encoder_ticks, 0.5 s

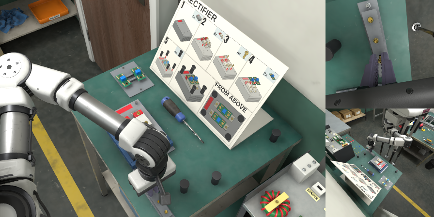R joints -83 104 87 139 78 82 22, 546 70 39, -1 1 -100, -98 -21 1, 8. Torso joints 597. Base. Camera 429 -288 906, 23 55 -80, 93 -38 0
1102,3232,3032,3629,2936,2985,2301,8,597,0,0,2048

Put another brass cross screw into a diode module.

1023,3255,2918,3562,2834,3064,2424,0,597,0,0,2048
